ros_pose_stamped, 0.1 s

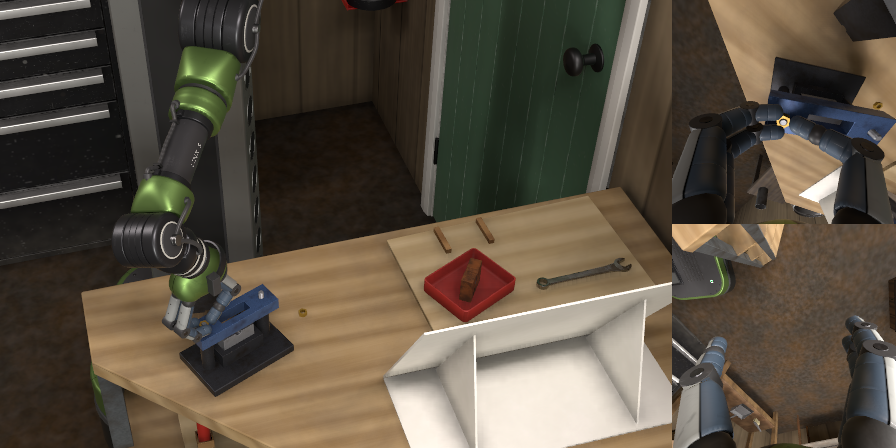R 662 -199 184, 0 0 -100, 100 0 0, 126, tips 0 -75 146, 12 74 147, -12 74 147. L 613 168 99, 0 0 -100, -76 65 0, 5, tips 0 14 129, 12 -10 130, -12 -6 130. Base. Camera 1667 448 1285, -74 -6 -67, -8 100 0
right_pose: {position: {x: 0.6615, y: -0.1987, z: 0.1838}, orientation: {x: -0.707, y: -0.707, z: 0.001, w: 0.001}}
right_gripper: {position: 0.1261}
right_thumb: {thumb_x: 0.0000, thumb_y: -0.0749, thumb_z: 0.1456}
right_index: {index_x: 0.0115, index_y: 0.0736, index_z: 0.1467}
right_middle: {middle_x: -0.0115, middle_y: 0.0736, middle_z: 0.1467}
left_pose: {position: {x: 0.6132, y: 0.1675, z: 0.0988}, orientation: {x: -0.419, y: 0.908, z: 0.000, w: 0.002}}
left_gripper: {position: 0.0045}
left_thumb: {thumb_x: 0.0000, thumb_y: 0.0138, thumb_z: 0.1292}
left_index: {index_x: 0.0115, index_y: -0.0095, index_z: 0.1303}
left_middle: {middle_x: -0.0115, middle_y: -0.0060, middle_z: 0.1302}
base: {forward: 0.0000, left: 0.0000, turn_left: 0.000}

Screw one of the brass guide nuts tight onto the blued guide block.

right_pose: {position: {x: 0.6616, y: -0.1985, z: 0.1838}, orientation: {x: -0.707, y: -0.707, z: 0.001, w: 0.001}}
left_pose: {position: {x: 0.6133, y: 0.1679, z: 0.0973}, orientation: {x: -0.334, y: 0.943, z: 0.000, w: 0.001}}
left_gripper: {position: 0.0000}
left_thumb: {thumb_x: 0.0000, thumb_y: 0.0074, thumb_z: 0.1265}
left_index: {index_x: 0.0115, index_y: -0.0060, index_z: 0.1288}
left_middle: {middle_x: -0.0115, middle_y: -0.0054, middle_z: 0.1285}
base: {forward: 0.0001, left: -0.0001, turn_left: 0.000}
